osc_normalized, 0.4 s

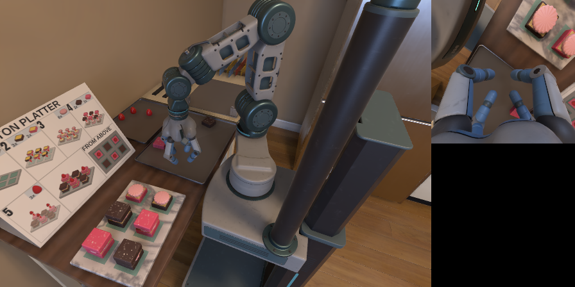R 308 -2 94, 0 1 -100, 99 -14 0, 49, tips 0 -36 157, 34 0 156, 0 33 156, -32 0 156. Base. Camera 19 500 645, 24 -72 -66, -93 -36 5

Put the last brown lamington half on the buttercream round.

[0.037, -0.572, -0.060, -0.002, 0.003, -0.151, 0.32, 0.000, 0.000, 0.000, 0.012, 0.000, 0.002, 0.000, 0.016, 0.000, -0.015, 0.000, 0.000, 0.000, 0.000, 0.000]
